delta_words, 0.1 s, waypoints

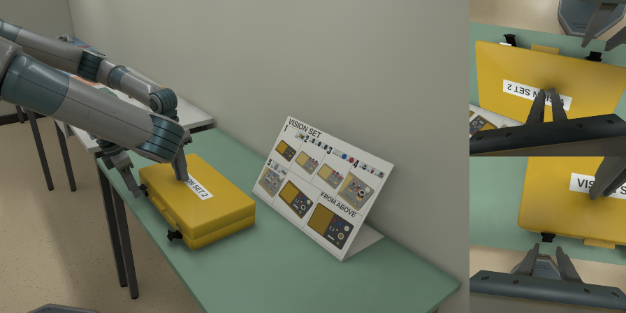R -337 688 1052, 21 97 14, 56 0 -83, 44. L -172 640 1059, 19 97 -12, -78 22 58, 15. Base. Camera 743, 0 47 88, 100 -1 0

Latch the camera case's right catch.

R right 2 near 39 tipaway 0 L down 4 tipaway 0 close 1 B500500500
